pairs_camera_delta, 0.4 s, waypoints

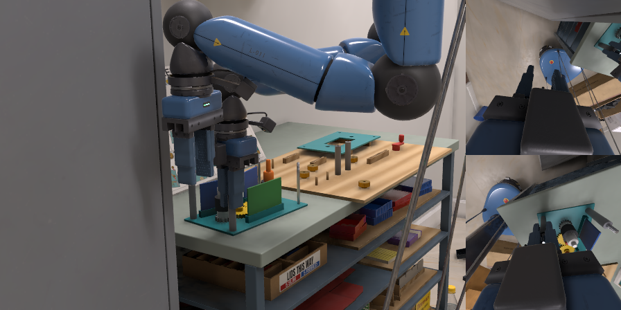R -2 84 1254, 3 97 23, -72 -14 68, 13. L -57 27 1042, 4 97 24, 51 -23 83, 39. Base. Camera 451, -4 -97 -24

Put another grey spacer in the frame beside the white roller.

R: position x=+0 y=+0 z=+0 rotation rx=+0.0 ry=+0.0 rz=+0.1 grip=+16 | L: position x=+0 y=+0 z=+0 | base forward=+0 left=+0 turn_left=+0.0
